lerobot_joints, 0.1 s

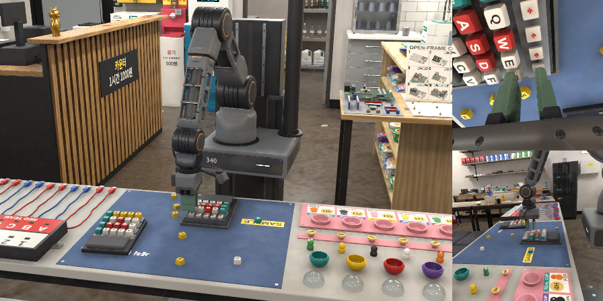R joints 5 36 120 0 24 -101, 440 -31 48, 0 0 -100, 100 10 0, 21. Torso joints 462. Base. Camera 1699 435 651, -91 -26 -31, -28 96 0
{"j1.pos": 4.7, "j2.pos": 35.7, "j3.pos": 120.2, "j4.pos": 0.4, "j5.pos": 24.2, "j6.pos": -100.5, "grip.pos": 23, "t1.pos": 462.4, "forward.pos": 0.0, "left.pos": 0.0, "turn_left.pos": 0.0}

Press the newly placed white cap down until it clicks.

{"j1.pos": 4.6, "j2.pos": 38.1, "j3.pos": 119.5, "j4.pos": 0.3, "j5.pos": 22.3, "j6.pos": -100.4, "grip.pos": 21, "t1.pos": 461.6, "forward.pos": -0.1, "left.pos": 0.0, "turn_left.pos": 0.0}
